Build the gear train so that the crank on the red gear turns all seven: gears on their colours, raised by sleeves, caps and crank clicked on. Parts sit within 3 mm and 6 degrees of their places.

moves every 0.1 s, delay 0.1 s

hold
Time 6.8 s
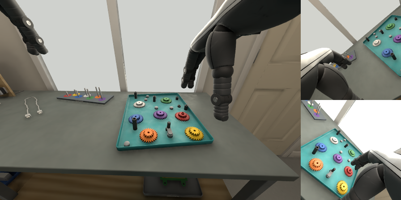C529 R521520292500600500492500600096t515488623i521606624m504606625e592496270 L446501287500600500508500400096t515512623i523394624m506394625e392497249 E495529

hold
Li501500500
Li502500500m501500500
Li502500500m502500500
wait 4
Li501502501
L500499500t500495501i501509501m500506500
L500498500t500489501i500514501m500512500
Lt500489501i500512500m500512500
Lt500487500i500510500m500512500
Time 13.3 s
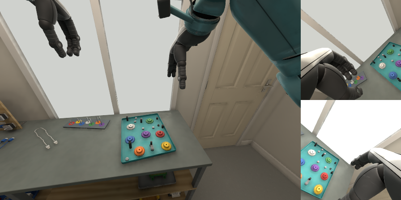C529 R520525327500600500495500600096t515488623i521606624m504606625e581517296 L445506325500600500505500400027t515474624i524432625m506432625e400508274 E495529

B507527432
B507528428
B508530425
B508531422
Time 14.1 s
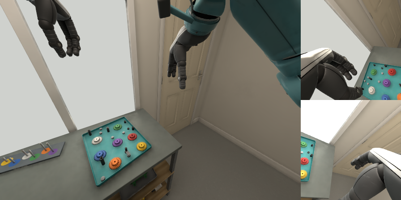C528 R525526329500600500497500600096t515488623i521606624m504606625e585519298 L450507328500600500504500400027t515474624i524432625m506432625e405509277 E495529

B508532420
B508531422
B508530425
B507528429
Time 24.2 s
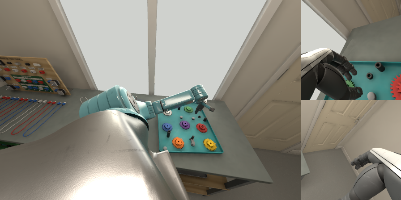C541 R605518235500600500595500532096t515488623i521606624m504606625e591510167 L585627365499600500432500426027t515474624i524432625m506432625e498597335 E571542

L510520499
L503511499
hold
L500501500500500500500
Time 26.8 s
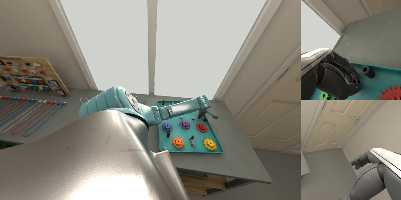C541 R605518235500600500595500532096t515488623i521606624m504606625e591510167 L591640365500600500437500422009t516465623i524442625m506440625e504599330 E571542

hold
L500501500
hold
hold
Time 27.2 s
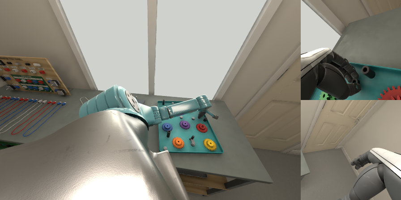C541 R605518235500600500595500532096t515488623i521606624m504606625e591510167 L591640365500600500437500422010t515466624i524442625m507440625e504599330 E571542

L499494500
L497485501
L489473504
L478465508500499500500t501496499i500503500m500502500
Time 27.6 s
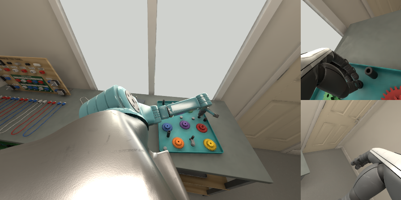C541 R605518235500600500595500532096t515488623i521606624m504606625e591510167 L589634365500600500437500422000t516458622i523445624m506444623e502598332 E571542

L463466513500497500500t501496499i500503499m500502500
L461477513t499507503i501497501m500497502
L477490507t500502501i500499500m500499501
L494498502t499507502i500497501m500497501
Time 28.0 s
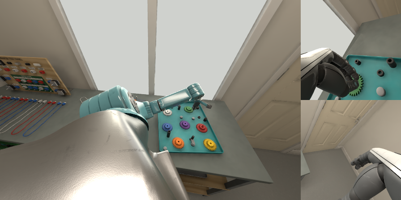C541 R605518235500600500595500532096t515488623i521606624m504606625e591510167 L576623369500600500439500421002t515461623i524445625m506444625e492597337 E571542

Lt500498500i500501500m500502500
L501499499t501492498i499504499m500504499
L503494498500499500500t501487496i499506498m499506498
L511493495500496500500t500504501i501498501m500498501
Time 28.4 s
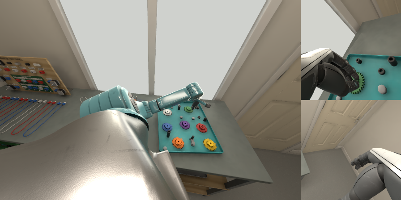C541 R605518235500600500595500532096t515488623i521606624m504606625e591510167 L576623369500600500439500421000t516457623i523446624m506446624e492597337 E571542

L525499490500490500500t499507502
L532510486500486500500t500510502i501493501m500493501
L529525488500487500500t500512501i500489500m500489500
L519535492500490500500t500512500i500488500m500489500
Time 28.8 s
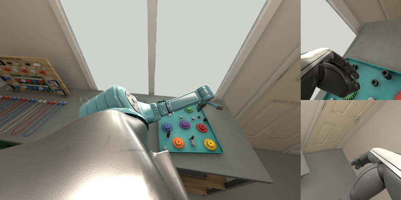C541 R605518235500600500595500532096t515488623i521606624m504606625e591510167 L586625365500600500452500412007t515464624i524442625m506442625e503597333 E571542

L509531496500494500500t500509500i500492500
L503520498500497500500
L501510499
hold
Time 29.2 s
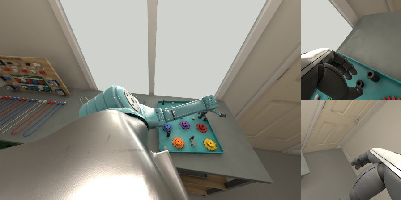C541 R605518235500600500595500532096t515488623i521606624m504606625e591510167 L589636363499600500459499409027t515474624i524432625m506432625e508600327 E571542

hold
hold
L499503501501500499500
L499507501
L499509500
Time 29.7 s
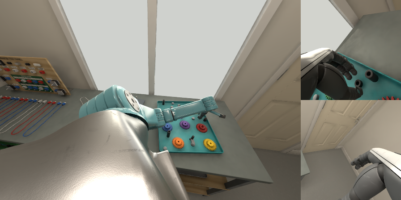C541 R605518235500600500595500532096t515488623i521606624m504606625e591510167 L589637364500600501459501409028t515475624i524432625m506432625e508600327 E571542

L500510500
L500507500
hold
hold
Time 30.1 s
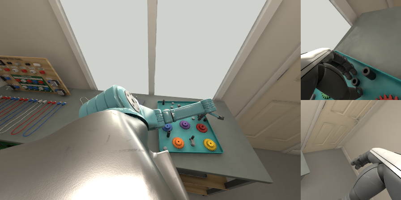C541 R605518235500600500595500532096t515488623i521606624m504606625e591510167 L589640364500600500459501409028t515475624i524432625m506432625e507601326 E571542

Lt500495500i500505500m500505500
Lt500489500i500511500m500511500
Lt500497500i499501500m500501500
Lt501492498i499503499m500503499
Lt501486496i499506498m500506497
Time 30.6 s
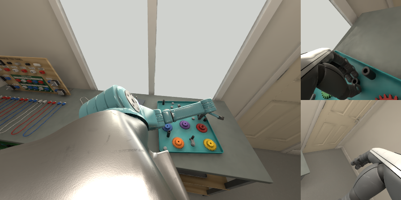C541 R605518235500600500595500532096t515488623i521606624m504606625e591510167 L589640364500600500459501409016t515469624i524438625m506438625e507601326 E571542

Lt501484495i499509498m500509497
hold
Lt501488496
Lm499506498
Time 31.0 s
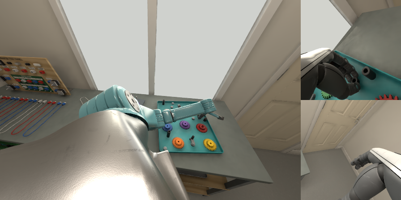C541 R605518235500600500595500532096t515488623i521606624m504606625e591510167 L589640364500600501459501409009t516464623i524440625m507440624e507601326 E571542

hold
hold
L500493500
L498484501
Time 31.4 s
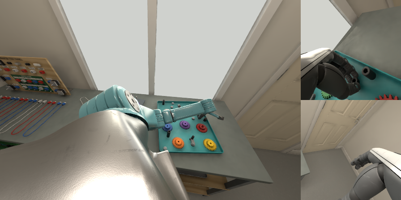C541 R605518235500600500595500532096t515488623i521606624m504606625e591510167 L589640364500600500459501409009t516464623i524440625m506440625e507601326 E571542

L490472504
L479465507
L463466513500499500500e472495519
L451472517
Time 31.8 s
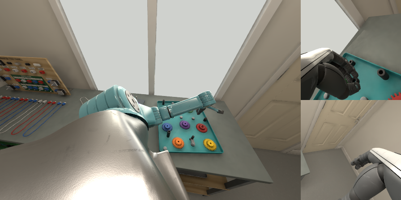C541 R605518235500600500595500532096t515488623i521606624m504606625e591510167 L583628366501600501459501409009t516464623i524440625m506440625e504600329 E571542

L444480519499499501500
L441487520499498501500
L440493521
L439495521
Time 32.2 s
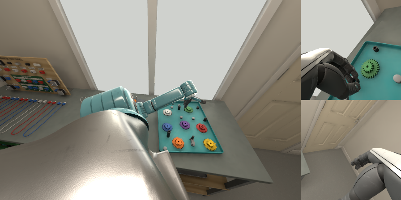C541 R605518235500600500595500532096t515488623i521606624m504606625e591510167 L560620374501600500461500408009t516464623i524440625m506440625e486598336 E571542

L439496521500499501500
L440496521500498501500
L440496520500498500500
L440496520500498500500
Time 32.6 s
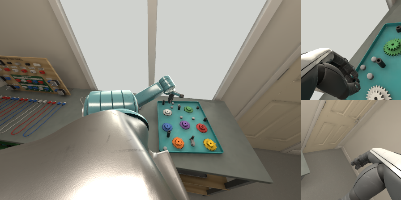C541 R605518235500600500595500532096t515488623i521606624m504606625e591510167 L534618382500600500462500407009t516464623i524440625m506440625e463596335 E571542

L439496521500498501500
L440495521500498501500
L440496521500498501500
L440496521
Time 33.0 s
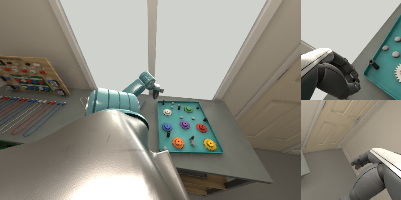C541 R605518235500600500595500532096t515488623i521606624m504606625e591510167 L509616391500600500465500406009t516464623i524440625m506440625e447594328 E571542

L440496521500498500500
L440496521500498500500
L440496521500498501500
L440496520500498501500
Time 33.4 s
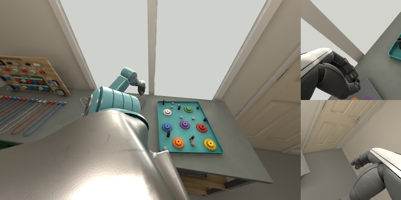C541 R605518235500600500595500532096t515488623i521606624m504606625e591510167 L483614400501600500467500406009t516464623i524440625m506440625e438591321 E571542

L440496520
L440496520
L440497521500498501500
L440499521
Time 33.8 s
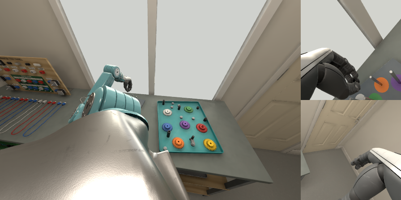C541 R605518235500600500595500532096t515488623i521606624m504606625e591510167 L457613408500600499468500405009t516464623i524440625m506440625e432586320 E571542

L441505520
L444513519501499500500
L455525516
L468532511
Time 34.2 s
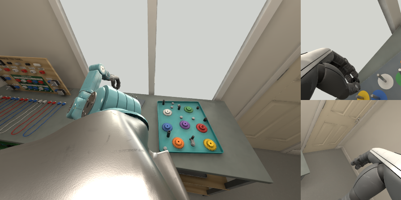C541 R605518235500600500595500532096t515488623i521606624m504606625e591510167 L433616417501600499470500405009t516464623i524440625m506440625e430580324 E571542

L483529506500499501500i499508497
L494521502
L500511500
hold
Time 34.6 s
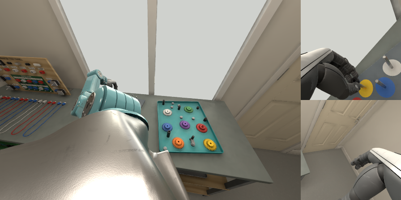C541 R605518235500600500595500532096t515488623i521606624m504606625e591510167 L427627419500600500471500404009t515464623i524441625m506440625e433580327 E571542

L500501500
hold
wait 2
L500501501
L498503502501500500500
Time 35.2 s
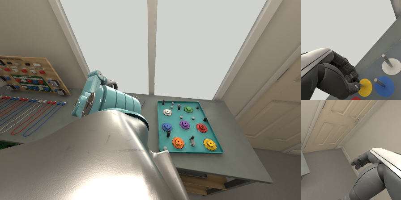C541 R605518235500600500595500532096t515488623i521606624m504606625e591510167 L427627419500600500471500404009t515464623i524441625m506440625e433581327 E571542

L498505503
L499506502
L500506500
L500506499
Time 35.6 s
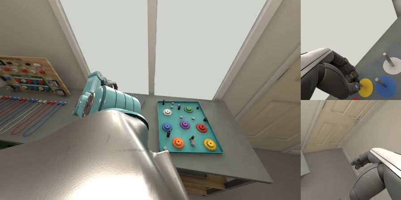C541 R605518235500600500595500532096t515488623i521606624m504606625e591510167 L426629420500600501471501404009t515464623i524441625m506440625e434581328 E571542

L500505500
hold
hold
L500500500
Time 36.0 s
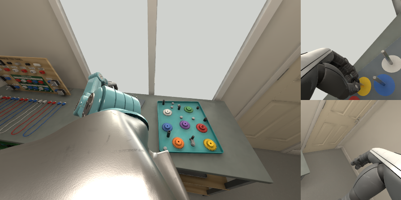C541 R605518235500600500595500532096t515488623i521606624m504606625e591510167 L426631420500600500471500404009t515465623i524441625m506441625e434581328 E571542

hold
L500503500
L500508500
L500514500
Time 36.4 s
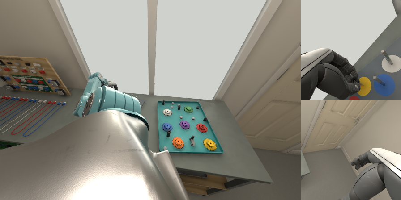C541 R605518235500600500595500532096t515488623i521606624m504606625e591510167 L426632420500600501471501404009t515465623i524441625m506441625e435582328 E571542

L500517500
L500514500t501494498i499503499m500503499
L500508500t500501500i500501500m500501500
Li500499500m500499500
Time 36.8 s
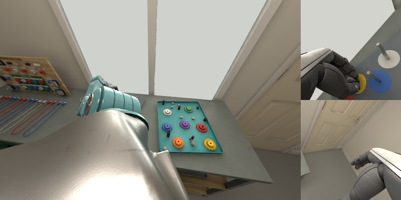C541 R605518235500600500595500532096t515488623i521606624m504606625e591510167 L426637420500600500471500404009t515465623i524441625m506441625e436583329 E571542

Lt500501500i500498500m500498500
Lt500501500i500497500m500497500
Lt500502500i500497500m500497500
Lt500503500i500497500m500497500
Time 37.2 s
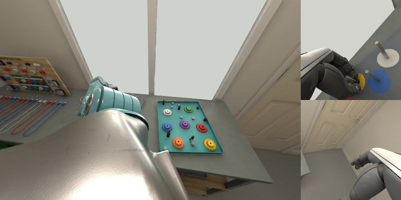C541 R605518235500600500595500532096t515488623i521606624m504606625e591510167 L426638420500600500471500404014t515467624i524438625m506438625e436583329 E571542

Lm500497500
Lt500503500i500498500
L500497500t500503500m500498500
L500489500i500498500
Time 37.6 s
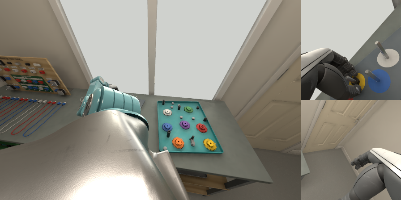C541 R605518235500600500595500532096t515488623i521606624m504606625e591510167 L426638420500600500471500404020t515470624i524435625m506435625e436583329 E571542

L505478499
L514464497500499500500t500501500
L528459495t500503501i500498501m500498501
L544463491500498500500
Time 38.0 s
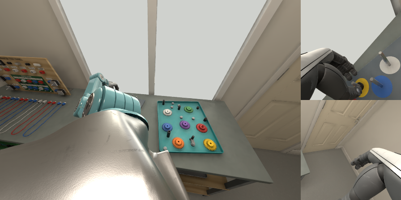C541 R605518235500600500595500532096t515488623i521606624m504606625e591510167 L429629419500600501472501404024t515472624i524433625m506434625e434582327 E571542

L556474488499498500500i500499500m500498500
L563484488499497500500
L566493488
L566499487500497499500
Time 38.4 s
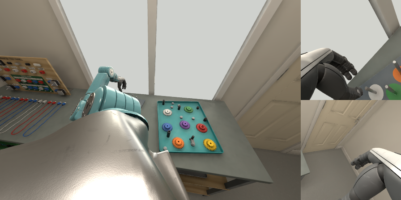C541 R605518235500600500595500532096t515488623i521606624m504606625e591510167 L450617415499600500475500403028t515475625i524432625m506432625e433585323 E571542

L566502487500497499500
L566504487500497499500
L566505487500497499500
L566506487500497499500
